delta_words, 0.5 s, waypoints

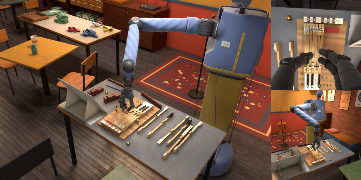R -43 1134 1466, -5 100 -3, -76 -2 65, 15, tips 0 -19 176, 15 18 178, -15 18 178. Base. Camera 1293, 1 55 84, 100 -2 0

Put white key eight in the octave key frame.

R right 156 down 45 near 25 tipaway 2 ccw 1 tipright 2 open 2t500499501i500501500m500501500 B500500500
